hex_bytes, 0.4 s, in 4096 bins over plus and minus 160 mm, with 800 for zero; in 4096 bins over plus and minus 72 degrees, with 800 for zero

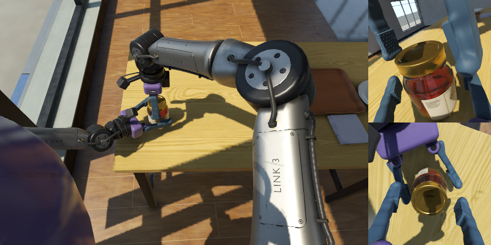R -71 575 432, 0 100 0, -5 0 100, 90. L -65 627 435, 78 18 60, 61 0 -80, 100. Camera 675, 2 85 53, 100 -3 0

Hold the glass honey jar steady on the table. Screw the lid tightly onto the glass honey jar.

7FD8037838008008001827F3800770800800800000
